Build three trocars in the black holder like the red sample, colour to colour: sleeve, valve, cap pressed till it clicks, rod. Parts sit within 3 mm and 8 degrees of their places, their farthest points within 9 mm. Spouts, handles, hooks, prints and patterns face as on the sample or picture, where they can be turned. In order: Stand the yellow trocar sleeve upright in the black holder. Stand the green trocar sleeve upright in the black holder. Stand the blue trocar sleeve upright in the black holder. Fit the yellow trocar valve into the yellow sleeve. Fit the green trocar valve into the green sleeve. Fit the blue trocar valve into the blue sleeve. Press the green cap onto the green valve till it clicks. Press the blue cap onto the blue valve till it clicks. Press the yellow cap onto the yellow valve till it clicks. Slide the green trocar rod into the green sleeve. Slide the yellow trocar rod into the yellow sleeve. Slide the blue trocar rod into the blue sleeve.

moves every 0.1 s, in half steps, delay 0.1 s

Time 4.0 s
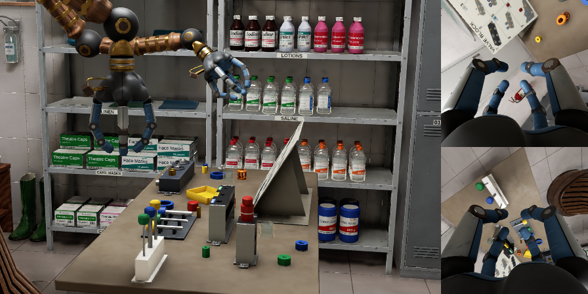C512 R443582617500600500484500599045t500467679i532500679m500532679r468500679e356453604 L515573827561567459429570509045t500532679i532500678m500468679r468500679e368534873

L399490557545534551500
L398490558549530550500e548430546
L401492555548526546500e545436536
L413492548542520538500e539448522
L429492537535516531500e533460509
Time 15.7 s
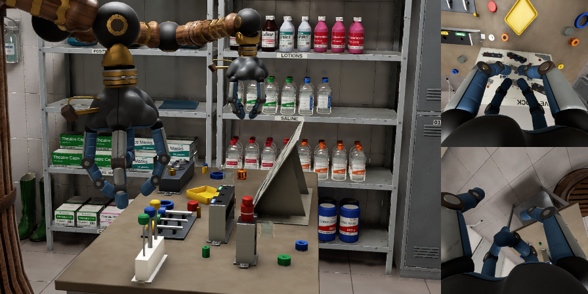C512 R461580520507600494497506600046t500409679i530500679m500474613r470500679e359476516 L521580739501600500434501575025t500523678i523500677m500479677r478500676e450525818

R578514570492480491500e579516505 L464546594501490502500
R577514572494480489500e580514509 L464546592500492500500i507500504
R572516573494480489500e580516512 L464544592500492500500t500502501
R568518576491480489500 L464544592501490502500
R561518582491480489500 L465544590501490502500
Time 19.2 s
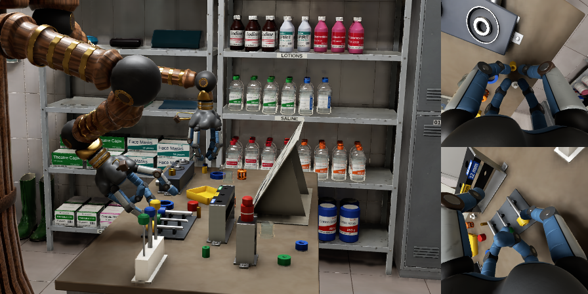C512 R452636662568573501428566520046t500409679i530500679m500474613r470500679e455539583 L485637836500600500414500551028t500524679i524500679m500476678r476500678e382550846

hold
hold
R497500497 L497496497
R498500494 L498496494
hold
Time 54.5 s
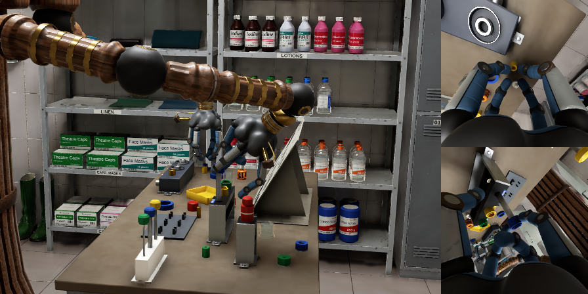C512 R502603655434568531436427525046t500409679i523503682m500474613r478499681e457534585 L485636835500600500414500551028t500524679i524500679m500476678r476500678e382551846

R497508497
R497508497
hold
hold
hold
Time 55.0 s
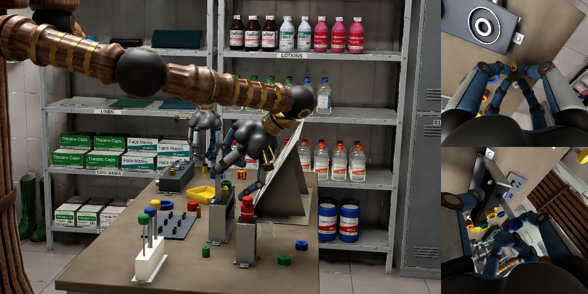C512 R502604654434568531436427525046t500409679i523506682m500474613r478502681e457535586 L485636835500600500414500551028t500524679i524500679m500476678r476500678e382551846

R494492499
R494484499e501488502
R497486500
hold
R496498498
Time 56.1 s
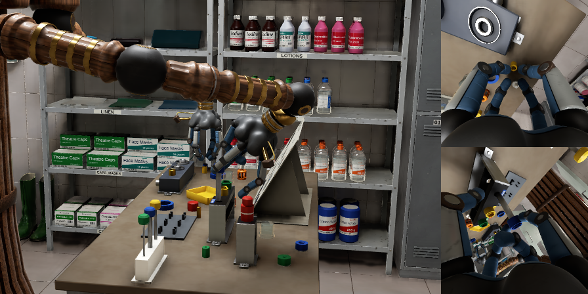C512 R502602654434568531436427525046t500409679i523503682m500474613r478499681e457533585 L485636835500600500414500551028t500524679i524500679m500476678r476500678e382551846

R499510498
R499510498
R496508498
hold
hold
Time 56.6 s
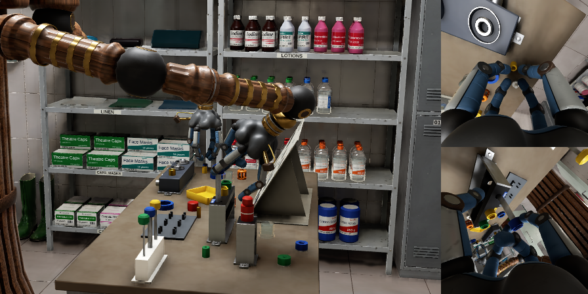C512 R502604654434568531436427525046t500409679i523506682m500474613r478502681e457534586 L485636835500600500414500551028t500524679i524500679m500476678r476500678e382551846

R496494498
R496484498
R497486500
hold
hold
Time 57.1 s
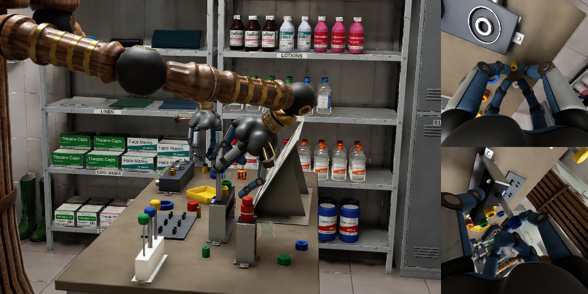C512 R502602654434568531436427525046t500409679i523503682m500474613r478499681e457534585 L485636835500600500414500551028t500524679i524500679m500476678r476500678e382551846

hold
R498500501502500499500
R500502503
R498504501
R497506500
R496510498
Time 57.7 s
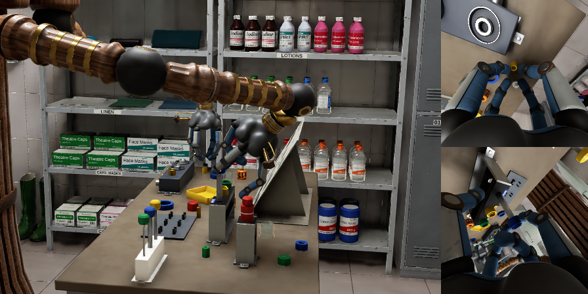C512 R502603655434569531436427524046t500409679i523503682m500474613r478499681e457534585 L485636835500600500414500551028t500524679i524500679m500476678r476500678e382551846

R497510497
hold
hold
R496504501
hold
R497502500e502494509
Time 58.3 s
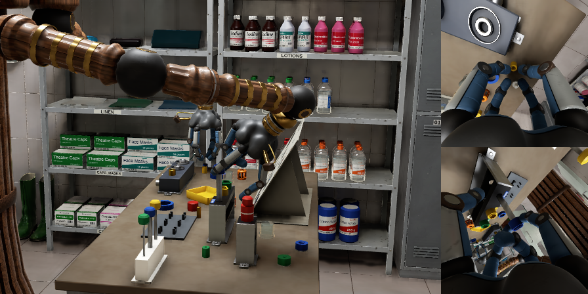C512 R502604655434568531436427524046t500409679i523506682m500474613r478502681e457535586 L485636835500600500414500551028t500524679i524500679m500476678r476500678e382551846

R496492498
R496484498
R494488499
R496494498
hold
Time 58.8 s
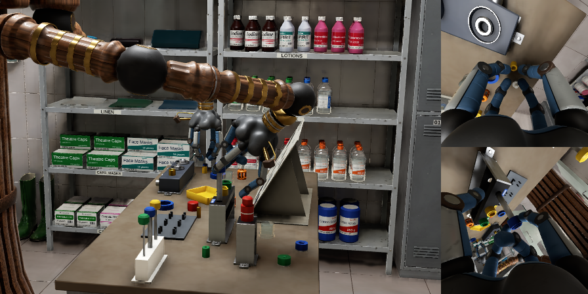C512 R502602655434569531436427524046t500409679i523503682m500474613r478499681e457533585 L485637835500600500414500551028t500524679i524500679m500476678r476500678e382551846

hold
R499498496
R502500493
R501504494
R497508497
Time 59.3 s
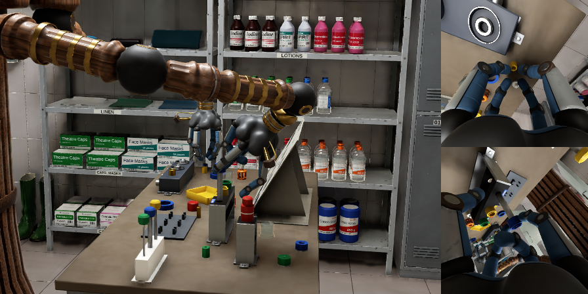C512 R503602654434569531436427524046t500409679i523503682m500474613r478499681e457533586 L485636835500600500414500551028t500524679i524500679m500476678r476500678e382551846

R496510498
R497510500
hold
hold
R497504497
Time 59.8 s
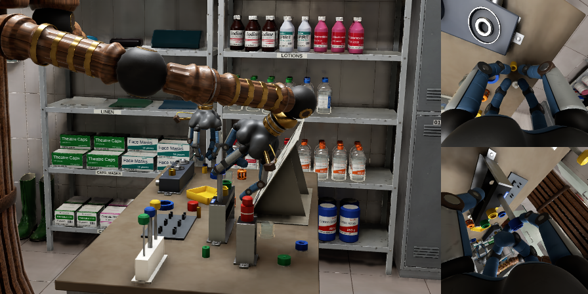C512 R503604654434568531436427524046t500409679i523506682m500474613r478502681e457535587 L485636835500600500414500551028t500524679i524500679m500476678r476500678e382550846

hold
R496502498
R496492498
R496484498
R496486498
hold
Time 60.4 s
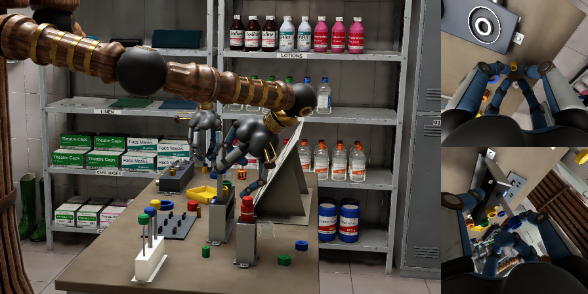C512 R503603654434569531436427524046t500409679i523503682m500474613r478499681e457534586 L485637835500600500414500551028t500524679i524500679m500476678r476500678e382551846

hold
hold
R493500501
R487502503
R488504502e501500504
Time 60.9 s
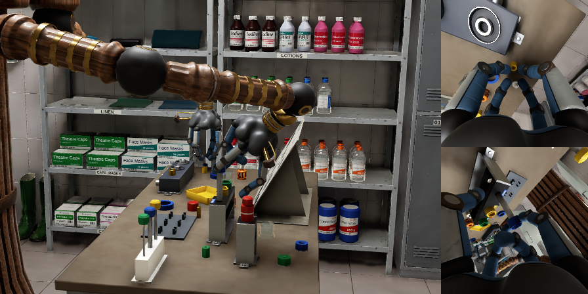C512 R502602654434569531436427524046t500409679i523503682m500474613r478499681e457534585 L485636835500600500414500551028t500524679i524500679m500476678r476500678e382550846

R494506499e503500510
R499508498e505504516
R499510498
R496508498
hold
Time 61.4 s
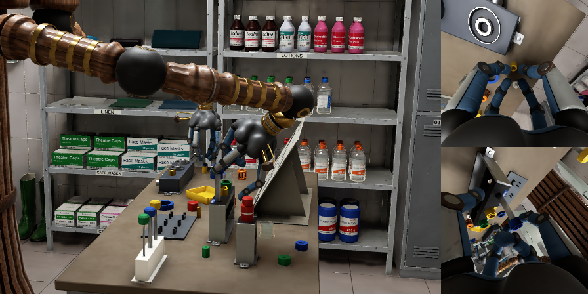C512 R502604655434568531436427524046t500409679i523505682m500474613r478501681e457534585 L485636835500600500414500551028t500524679i524500679m500476678r476500678e382551846

hold
hold
R496494498
R496484498
hold
R496494498
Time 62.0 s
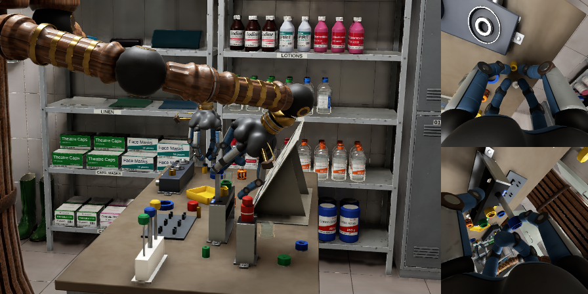C512 R501603655434569531436427524046t500409679i523503682m500474613r478499681e457534585 L485637835500600500414500551028t500524679i524500679m500476678r476500678e382551846

hold
hold
R502498496501500502500
R505500493
R502506496
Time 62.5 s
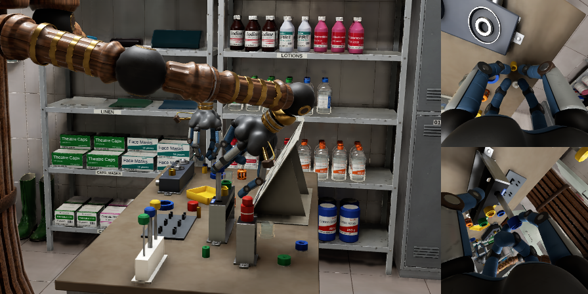C512 R502602655434568531436427524046t500409679i523503682m500474613r478499681e457534585 L485636835500600500414500551028t500524679i524500679m500476678r476500678e382551846

R497508497
R496508498500500500500
R497508497
hold
R497500500
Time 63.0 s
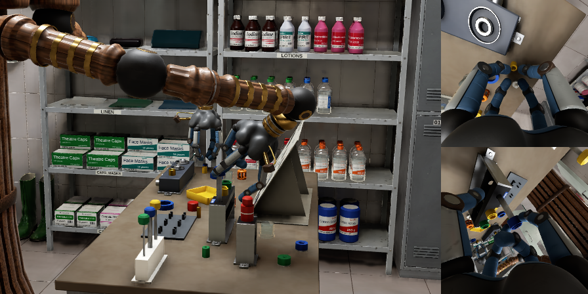C512 R502605654433568531437427524046t500409679i523503682m500474613r478499681e457535586 L485636835500600500414500551028t500524679i524500679m500476678r476500678e382551846

hold
hold
R497514497
R497528497e504512520
R496534498e506514523
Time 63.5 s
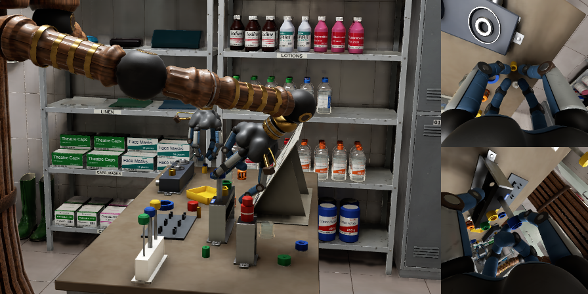C512 R502607654434568531436427524046t500409679i523503682m500474613r478499681e457536587 L485636835500600500414500551028t500524679i524500679m500476678r476500678e382551846

R497536500e501518523
R496536498e505520525
R496534498
R496528498
R496520498
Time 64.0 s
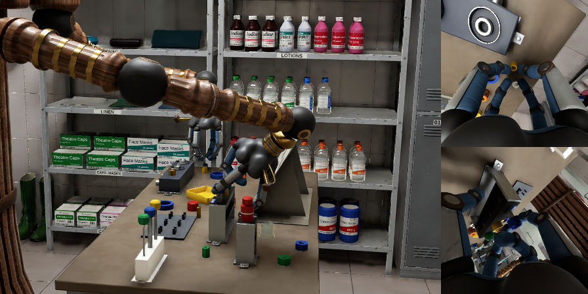C512 R502617654433568532437426524046t500409679i523503682m500474613r478499681e457540590 L485636835500600500414500551028t500524679i524500679m500476678r476500678e382551846

R499516498
R499516498
R496514498
R496512498
hold
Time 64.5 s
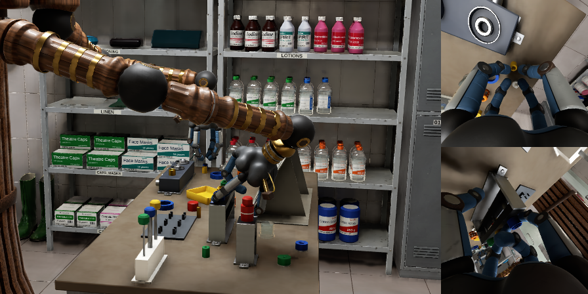C512 R502622654433568531437426524046t500409679i523503682m500474613r478499681e457544593 L485636835500600500414500551028t500524679i524500679m500476678r476500678e382551846

hold
hold
Ri505500500r494500500
Ri506500500
hold
Ri505500501r494500500
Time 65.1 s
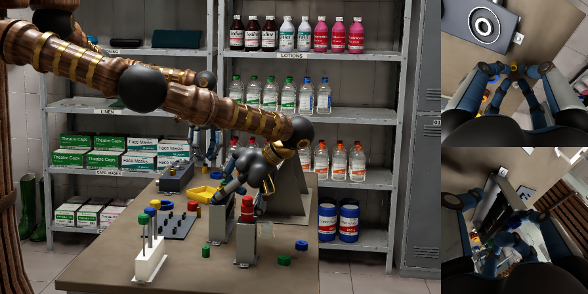C512 R502623654434568531437427524046t500409679i526503681m500474613r474500680e457544593 L485636835500600500414500551028t500524679i524500679m500476678r476500678e382551846

Ri503499502r494500501
Ri499499501r498500501
Ri494498500r502500501
Ri494497500r504500500
Ri494497499r505499499
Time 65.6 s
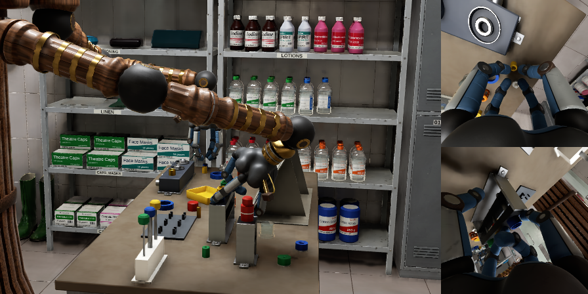C512 R502623654433568531437427524046t500409679i527504683m500474613r469500681e457544593 L485636835500600500414500551028t500524679i524500679m500476678r476500678e382551846

Ri496496499r506499499
Ri498496499r502500500
Ri501496499
Ri506496500r498500500
Ri506497500r497500500
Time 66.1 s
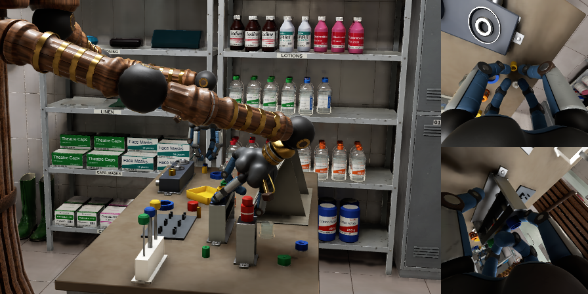C512 R502623654433568531437427524046t500409679i523502682m500474613r474500681e457544593 L485636835500600500414500551028t500524679i524500679m500476678r476500678e382551846

Ri507498501r496499499
Ri507499502r499500500
Ri504500503
Ri499500501 L497500497
Ri494500500r501500500 L496512495
Ri494499500r501500500 L496528495499500498500
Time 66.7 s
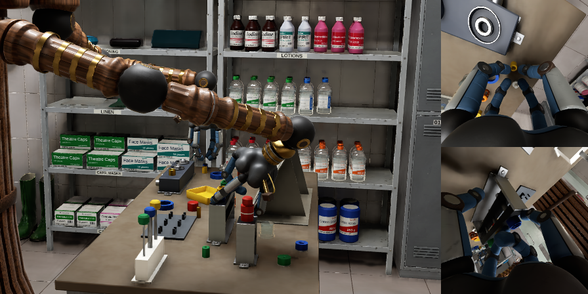C512 R502623654433568531437427524046t500409679i528503682m500474613r472500681e457544593 L485636835500600500414500551028t500524679i524500679m500476678r476500678e382551846

Ri494499499 L497536497
Ri497498499r502499500 L499532498e511512494
Ri500497499 L499522498
Ri503497499 L497510497
Ri506497500 L497504497
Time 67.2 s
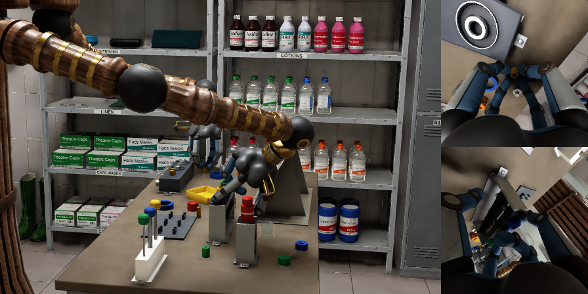C512 R502623654433568531437427524046t500409679i523503682m500474613r473500681e457544593 L485645835500600500414500551028t500524679i524500679m500476678r476500678e382554844

Ri506497500r500498500
Ri507498502
Ri506499503r499498500
Rt500510500i503498498m500510526r497501498 Lt500497500i498500500m500501500r501500500
R496486498t500516500m500555566 Lt500495500i495500500m500504500r504500500
